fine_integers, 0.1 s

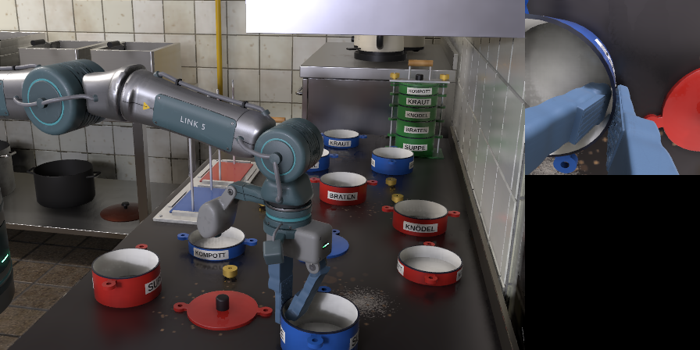R 775 -240 32, 0 0 -100, -89 46 1, 4. Base. Camera 843 -1022 505, -13 94 -32, 99 13 0
77462,-24044,3236,16289,-26844,-78,391,0,0,0

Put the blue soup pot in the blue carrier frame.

77348,-23971,3191,16297,-26820,-121,0,-7,-26,0
